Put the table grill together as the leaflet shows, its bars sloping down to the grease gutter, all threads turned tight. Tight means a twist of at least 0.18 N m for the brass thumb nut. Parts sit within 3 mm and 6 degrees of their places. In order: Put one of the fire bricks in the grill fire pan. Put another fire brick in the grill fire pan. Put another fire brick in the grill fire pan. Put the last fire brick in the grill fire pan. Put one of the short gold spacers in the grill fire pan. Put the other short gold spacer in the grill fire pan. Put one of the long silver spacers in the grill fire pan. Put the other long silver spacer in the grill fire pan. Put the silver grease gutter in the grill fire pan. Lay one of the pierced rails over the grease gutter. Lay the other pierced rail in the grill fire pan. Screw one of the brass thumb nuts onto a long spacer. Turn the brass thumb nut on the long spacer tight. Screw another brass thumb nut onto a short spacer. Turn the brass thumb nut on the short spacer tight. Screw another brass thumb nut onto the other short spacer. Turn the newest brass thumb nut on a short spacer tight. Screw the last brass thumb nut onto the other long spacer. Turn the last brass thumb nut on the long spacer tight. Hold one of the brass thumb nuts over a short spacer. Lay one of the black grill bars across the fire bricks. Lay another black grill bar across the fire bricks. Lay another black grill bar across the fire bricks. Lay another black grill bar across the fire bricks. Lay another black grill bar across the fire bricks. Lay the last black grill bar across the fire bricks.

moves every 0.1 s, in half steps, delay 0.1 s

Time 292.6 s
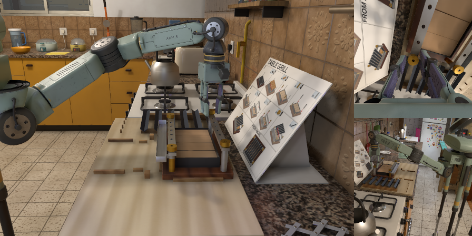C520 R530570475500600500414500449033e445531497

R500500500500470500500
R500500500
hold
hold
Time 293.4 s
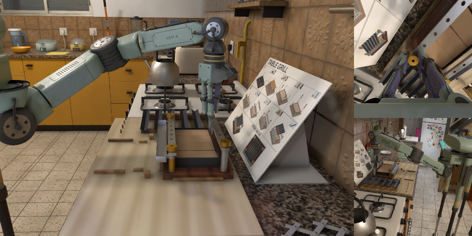C520 R530570475500600500414500449023e446532497

R500500500500618500500
R500500500500578500500
R500500500500532500500
hold
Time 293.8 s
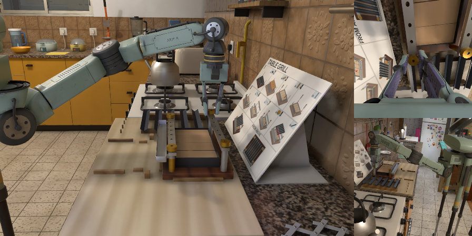C520 R530570475500600500401500513023e447534498

hold
R500500500500548500500e502502501
R500500500500598500500
R500500500500626500500e505512503
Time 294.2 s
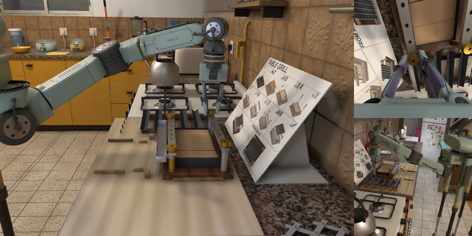C520 R530570475500600500406500535023e447535498

R500500500500626500500
R500500500500626500500e505512503
R500500500500628500500
R500500500500630500500e505512503
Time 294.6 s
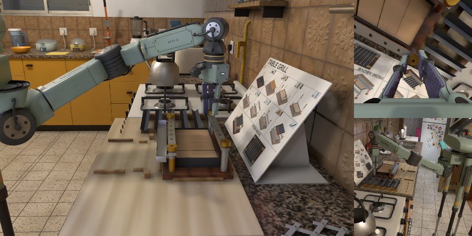C520 R530570475500600500468500595023e448538499

R500500500500628500500
R500500500500626500500e504510500
R500500500500626500500
R500500500499628502500e503510499
